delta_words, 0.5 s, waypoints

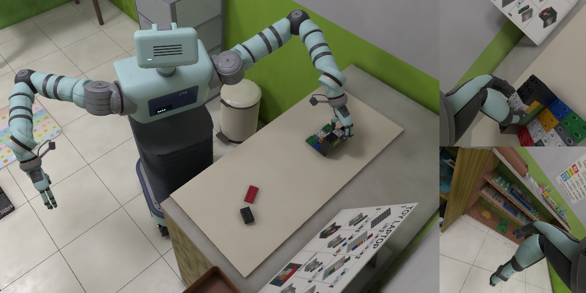R -576 1069 603, 0 100 0, 41 0 -91, 81, tips 13 -10 103, 18 89 104, 3 90 105. L 424 986 801, -1 100 -1, -62 1 78, 29, tips 11 -18 104, 19 -60 105, 5 -59 104. Base. Camera 1892, 0 80 60, 100 0 0

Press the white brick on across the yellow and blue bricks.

R up 1 L away 1 tipaway 0 open 10t500506500i500494500m500494500 B500500500
